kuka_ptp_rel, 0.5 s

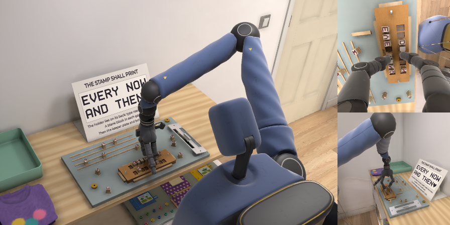R joints 123 21 -120 120 -61 20 14, 625 -33 92, -2 0 -100, -99 15 2, 71, tips 0 -18 176, 15 25 178, -15 126 155. Torso joints 550. Base. Camera -498 650 1310, 66 -46 -60, -54 -84 6

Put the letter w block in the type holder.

PTP_REL {A1 2.15, A2 -2.28, A3 -6.15, A4 -6.45, A5 3.97, A6 2.72, A7 -49.53}
GRIP(71.2)
